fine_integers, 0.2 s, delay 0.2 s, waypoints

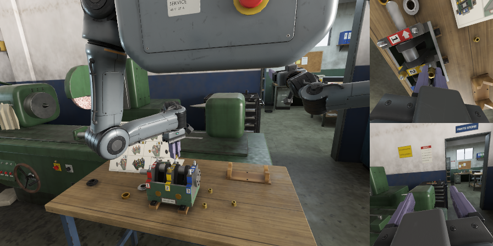R 535 -207 1333, 97 16 19, 14 -98 10, 80. L 353 238 993, 0 1 -100, 86 -51 -1, 16. Base. Camera -401 -48 1370, 92 28 -28, 28 -96 -5
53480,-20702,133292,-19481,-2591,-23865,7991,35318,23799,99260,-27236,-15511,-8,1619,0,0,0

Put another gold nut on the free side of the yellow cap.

53483,-20666,133288,-19554,-2663,-23867,7991,35263,23806,99032,-27332,-15340,3,30,6,-40,-2
